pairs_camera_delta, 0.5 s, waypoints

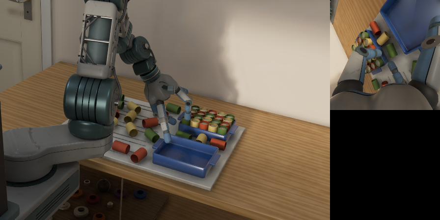R 45 24 1488, 51 75 42, -83 29 47, 31, tips 0 -25 158, 124 0 138, 0 25 157, -124 0 138. Base. Camera 764, 9 -89 -44

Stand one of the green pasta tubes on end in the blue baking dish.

position x=+1 y=+15 z=+11 rotation rx=-0.1 ry=+0.4 rz=-0.9 grip=+1 thumb thumb_x=+0 thumb_y=+0 thumb_z=+0 index index_x=+0 index_y=+0 index_z=+0 middle middle_x=+0 middle_y=+0 middle_z=+0 ring ring_x=+0 ring_y=+0 ring_z=+0 | base forward=+0 left=+0 turn_left=+0.0
